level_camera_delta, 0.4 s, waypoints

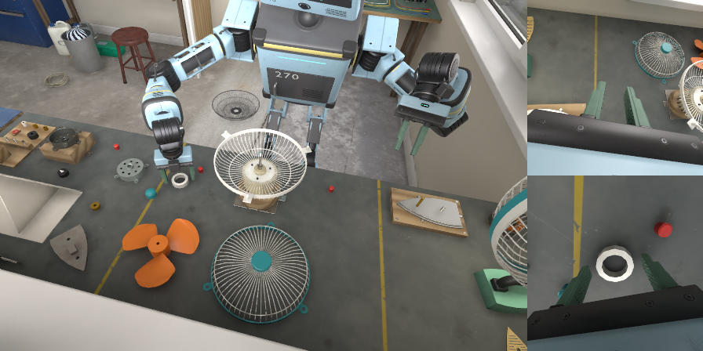R -255 774 641, 0 100 -1, 98 0 21, 78. L 380 501 531, -30 71 -64, -91 0 42, 30. Base. Camera 797, 3 76 65, 100 -4 0

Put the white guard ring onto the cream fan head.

R500505500500500500500 L500500500 B500500500
